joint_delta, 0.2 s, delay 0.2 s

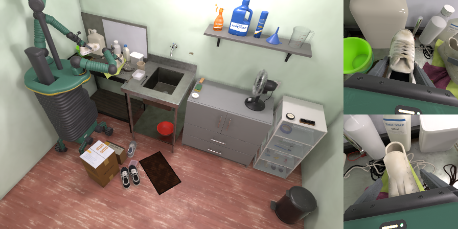R joints 72 104 88 123 -133 70 -128, 579 -252 968, 64 3 -77, 4 -100 0, 110. L joints 20 21 35 129 45 -10 125, 547 78 1066, 62 -19 -76, -30 -96 0, 68. Torso joints 721. Base. Camera -1191 -1557 2286, 66 22 -71, 36 -93 5

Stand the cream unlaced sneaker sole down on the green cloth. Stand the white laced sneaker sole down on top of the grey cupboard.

R541445596590607570513500 L504499504501497498502491 B500500500
